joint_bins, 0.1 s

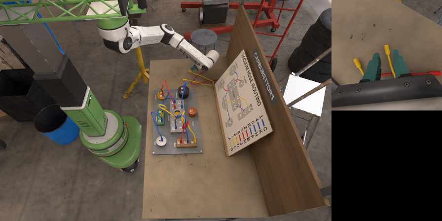R joints -57 66 114 77 119 101 -169, 745 291 70, -45 42 -79, 68 73 1, 30. Torso joints 561. Base. Camera 593 -786 1125, -5 55 -84, 100 0 -7

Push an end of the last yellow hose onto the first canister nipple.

127 127 130 127 129 126 129 81 128 128 128 128
